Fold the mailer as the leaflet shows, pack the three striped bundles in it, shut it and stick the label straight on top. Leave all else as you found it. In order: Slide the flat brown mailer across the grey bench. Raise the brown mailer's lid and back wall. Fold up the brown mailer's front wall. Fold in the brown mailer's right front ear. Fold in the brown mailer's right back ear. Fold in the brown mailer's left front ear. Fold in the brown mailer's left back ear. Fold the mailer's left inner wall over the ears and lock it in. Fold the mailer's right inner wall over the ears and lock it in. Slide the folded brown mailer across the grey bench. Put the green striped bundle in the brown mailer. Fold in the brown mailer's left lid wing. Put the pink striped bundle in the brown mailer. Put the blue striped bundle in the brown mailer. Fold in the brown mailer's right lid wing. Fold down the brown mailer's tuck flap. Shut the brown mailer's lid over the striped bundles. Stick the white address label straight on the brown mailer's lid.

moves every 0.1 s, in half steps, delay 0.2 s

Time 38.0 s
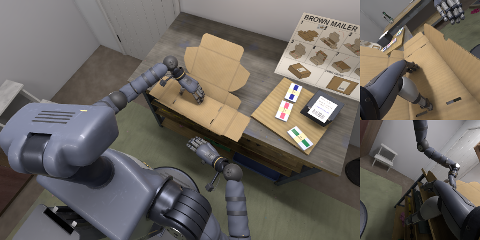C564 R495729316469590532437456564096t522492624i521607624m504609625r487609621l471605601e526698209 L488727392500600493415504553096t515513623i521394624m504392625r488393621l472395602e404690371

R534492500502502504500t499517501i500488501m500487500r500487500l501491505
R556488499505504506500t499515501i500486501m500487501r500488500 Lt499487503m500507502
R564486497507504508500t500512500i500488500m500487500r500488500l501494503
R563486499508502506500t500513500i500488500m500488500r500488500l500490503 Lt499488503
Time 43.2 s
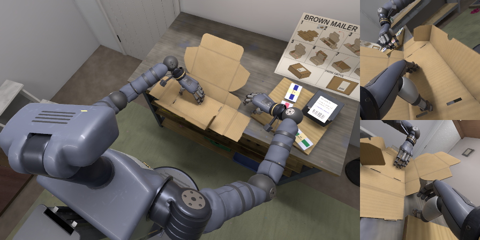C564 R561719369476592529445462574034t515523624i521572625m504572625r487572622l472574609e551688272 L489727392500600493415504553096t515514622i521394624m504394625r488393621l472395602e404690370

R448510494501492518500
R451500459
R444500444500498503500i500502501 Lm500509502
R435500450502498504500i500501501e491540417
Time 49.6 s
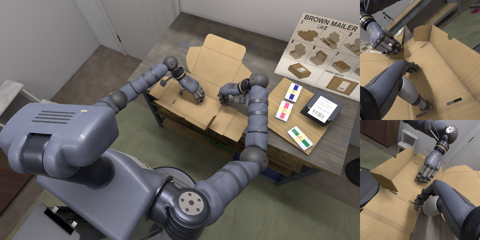C564 R531714374490599486416499554002t515536625i521551625m504555626r487556622l472557609e545679295 L489727392501600493415504553096t515513622i521394624m504394625r488393621l472395602e404690370

R476536485507526490500t502518493i499493497m500498498r501497499l501498499 Lt499495501
R476544485506526492500r500498499l500497499
R479548487505526494500t502517494i499493497m500498499l499498499
R484552491504526495500r500499500l497499500
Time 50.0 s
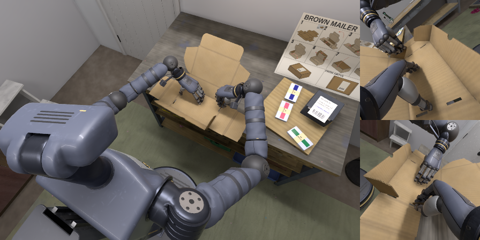C564 R526716373495600493423500564000t515536625i521549625m504553624r487553621l473554609e547684287 L489726392501600493415504553096t515513622i521394624m504393625r488393621l472395602e404689370

R490552493502524497500i500492497
R495550496501522498500i500491496l496500500 Lm500507501
R500544500500514500500l496499500 Lt500495501
R506540499
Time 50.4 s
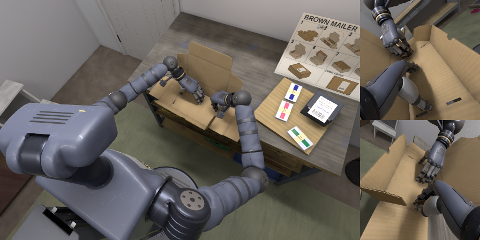C564 R522722371499600500433500574000t515537624i520550625m504552623r487553621l474554609e546690278 L489726392501600493415504553096t514512622i521394624m504393625r488393621l472395602e404689370

R508546499493504502500t502517494i499492497l498499500
R508552499 L497524500
R506552492492498504500 L493524492498496503500t502496501m502507502
R502550487490494503500 L487524483498492503500t503496501
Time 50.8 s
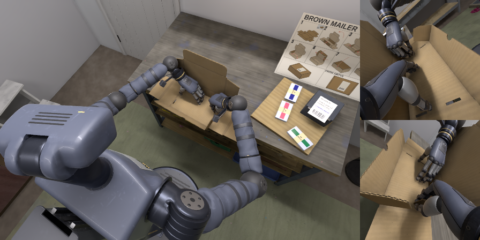C564 R520725371502600504439498579000t515537624i521549625m504551623r487553621l474553609e545692276 L488727392501600494415504553096t513512622i521394624m503394625r488393621l472395602e404689370

R500550483489492505500 L484524478495492504500t505496501
R495548479489492505500 L482524477495492504500t507497501m503506501
L486524482496494505500t511497501m503505501
R496548482490498503500 Lt512498501m503504501
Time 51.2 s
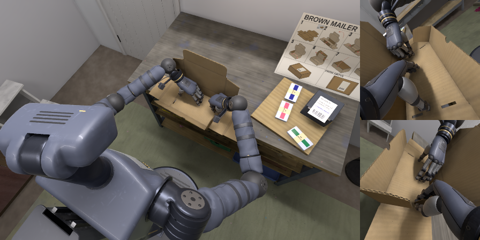C564 R520725371502600504436498576000t514538624i521550625m504552623r487553621l473553609e546692276 L487726389501600494413504549096t508511622i521394624m502395626r488393621l472395602e400692369

Lt511498501
Lt511499501m503503501
Lt511498501m503502501
hold
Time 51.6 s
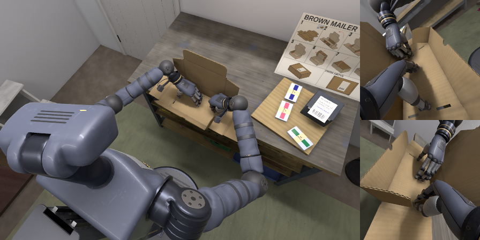C564 R520725371502600504434498575000t513539623i521551626m504552623r487553621l472553609e546692276 L486726388501600494412504547096t512510622i521394624m504396626r488393621l472395602e398693368

Lm502501500
Lt510498500m501500500
hold
Lm501500501
Lm501499501
Lm500499501
hold
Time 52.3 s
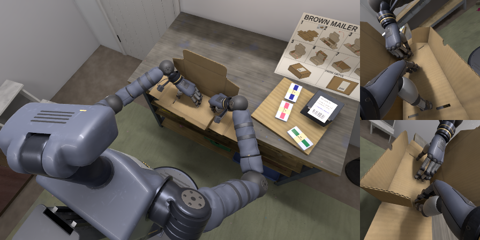C564 R520725371501600504434498575000t513539623i521551626m504553623r487553621l472553609e546692276 L485726388501600494412503547096t516510622i521394624m505395625r488393621l472395602e398693368

Lm500499501
Lt507499501
Lm500498501
hold
Lt505498500m500497500
Lt504498500m500496500
L497526498
Lt503498501m500496500
Lt502498501
Lt501498501m501496500
Lm501496499
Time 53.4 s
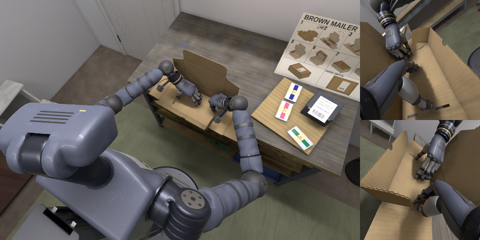C564 R520725371502600504434498575000t513539623i521551626m504553624r487553621l472553609e546692276 L485726387501600494412504546096t518511622i521394624m504395626r488393621l472395602e398693368

hold
Lt500497500
hold
Lt500497501
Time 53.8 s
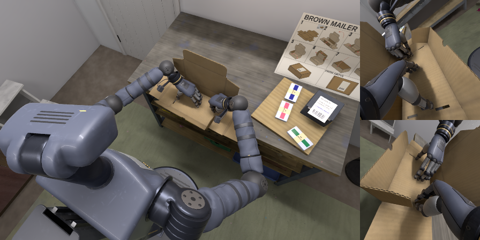C564 R520725371501600504434498575000t513539623i521551626m504553624r487553621l472553609e546692276 L485726387500600494411503546096t518511623i521394624m504393625r488393621l472395602e398693368

Lt499497501m500499501
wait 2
Lt499497501m500499501
Lt498497501
Lm501500501
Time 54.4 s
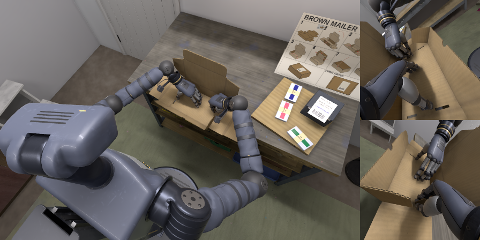C564 R520725371501600504434498575000t513539623i521551626m504553624r487553621l472553609e546692276 L485726387500600494411503546096t517511623i521394624m504393625r488393621l472395602e398693368

hold
Lt497497500
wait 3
Lm501501500
Lt496497500
hold
Lt496497501m501502501
hold
Lt495496501
Lm501502501
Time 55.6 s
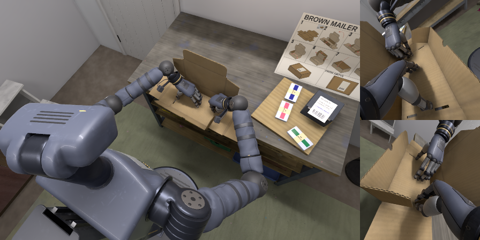C564 R520725371501600504434498575000t513539623i521551626m504553624r487553621l472553609e546692276 L485727387500600494411503546096t516511622i521394624m504392625r488393621l472395602e398693368

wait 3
Lt495496500m501503501
hold
hold
Lt494496500
hold
Lm501504501
hold
hold
Lm501505501
hold
Lt494496501m501505502
hold
Lt494496501
